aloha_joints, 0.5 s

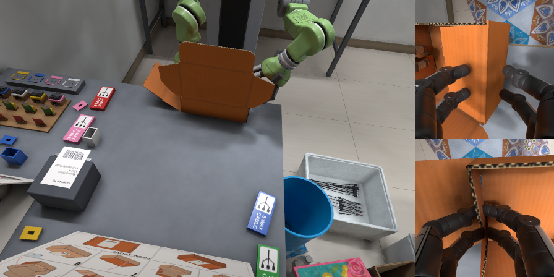R joints -12 -11 59 56 41 -123 -32, 515 -108 38, 10 -1 -100, 6 100 0, 0, tips 18 -9 144, 18 3 143, -18 7 145, -18 -5 144. L joints 5 0 49 56 161 136 40, 526 110 75, -2 -51 -86, 5 86 -51, 41, tips 19 30 146, 18 -26 145, -18 -28 146, -18 29 145. Torso joints 708. Base. Camera 1183 46 634, -61 -7 -79, -16 99 3
[0.088, -0.002, 0.864, 0.973, 2.806, 2.376, 0.694, 0.32, 0.019, 0.030, 0.146, 0.018, -0.026, 0.145, -0.018, -0.028, 0.146, -0.018, 0.029, 0.145, -0.216, -0.194, 1.036, 0.980, 0.716, -2.144, -0.556, 0.00, 0.018, -0.009, 0.144, 0.018, 0.003, 0.143, -0.018, 0.007, 0.145, -0.018, -0.005, 0.144, 0.708, 0.000, 0.000, 0.000]

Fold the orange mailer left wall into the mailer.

[-0.079, -0.020, 0.893, 0.985, 2.550, 2.333, 0.813, 0.08, 0.019, 0.019, 0.145, 0.018, -0.016, 0.145, -0.018, -0.016, 0.145, -0.018, 0.017, 0.144, -0.214, -0.184, 1.013, 0.970, 0.706, -2.124, -0.569, 0.00, 0.018, 0.020, 0.125, 0.018, -0.036, 0.111, -0.018, -0.036, 0.110, -0.018, 0.036, 0.111, 0.707, 0.000, 0.000, 0.000]
